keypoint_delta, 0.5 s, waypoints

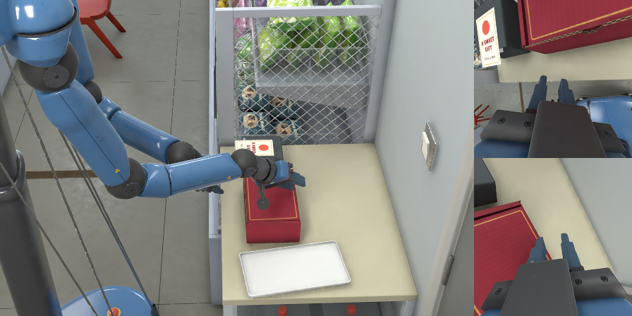R 155 1288 1430, 65 65 39, 76 -58 -29, 30. L -58 1344 1484, 42 82 39, -22 51 -83, 24. Base. Camera 1407, 0 64 77, 100 1 0

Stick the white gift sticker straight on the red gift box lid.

R505466521476530460465559419 L455536567584420539585388502 B500500500
